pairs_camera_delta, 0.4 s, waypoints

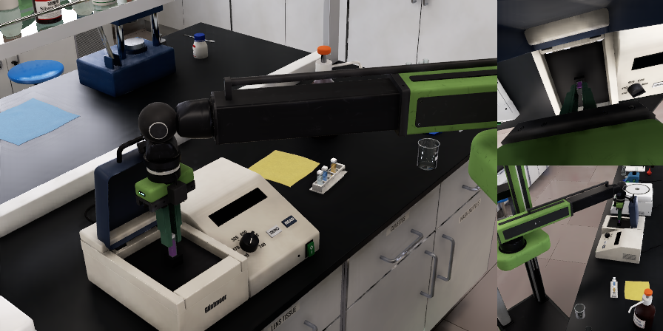R -155 143 1461, 4 87 50, 69 -39 62, 12. Camera 1813, -3 -86 -50

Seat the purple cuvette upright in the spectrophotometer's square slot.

position x=+0 y=+10 z=+6 rotation rx=+0.0 ry=+0.8 rz=+0.5 grip=-3
